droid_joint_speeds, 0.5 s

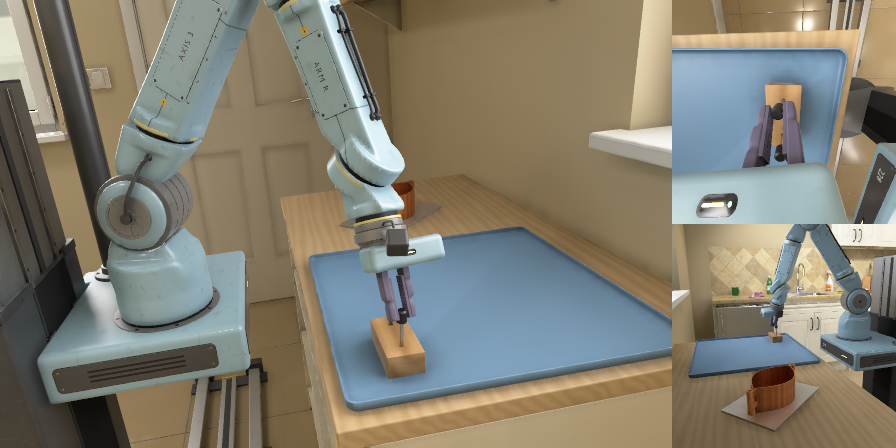R joints 14 26 -13 136 -75 18 -62, 386 -223 89, 5 -40 -91, -98 -18 2, 12. Torso joints 499. Base. Camera 239 -766 406, 14 94 -33, 98 -17 -9

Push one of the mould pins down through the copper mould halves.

[0.09, -0.07, 0.11, -0.02, 0.16, 0.10, -0.23, 1.00, 0.000, 0.000, 0.000, 0.000]
